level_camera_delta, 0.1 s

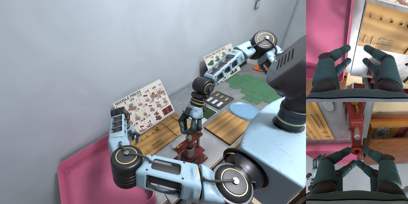R 64 542 449, -39 86 -32, 58 -4 -82, 23, tips 18 -19 130, 19 19 130, -19 4 130, -19 -7 130. L -241 657 508, 0 100 0, 70 0 71, 28, tips 18 22 131, 19 -22 131, -19 -23 131, -19 23 131. Base. Camera 832, -11 61 79, 98 17 0

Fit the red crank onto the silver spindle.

R499501501501500498485t500507498i502488496m500490495r500510496 L500500500500500500501t500500500i500500500m500500500r500500500 B500500500
